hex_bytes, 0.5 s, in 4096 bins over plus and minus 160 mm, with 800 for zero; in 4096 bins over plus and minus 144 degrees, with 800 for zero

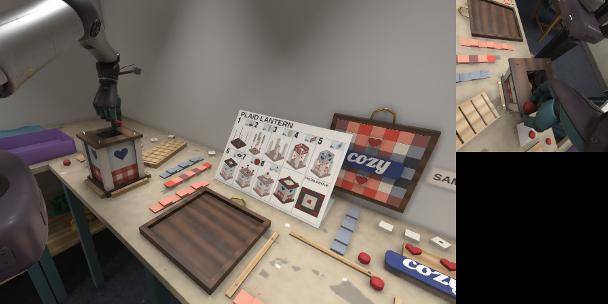R -416 252 801, -2 97 25, 10 26 -96, 20, tips 15 22 124, 15 72 125, 7 43 74, -10 40 66, -22 39 59. Base. Camera 466, 2 41 91, 100 -4 0

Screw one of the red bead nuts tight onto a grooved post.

804803811800800800E607FF8687FF80379D7FE800800800800800800800800800800800800
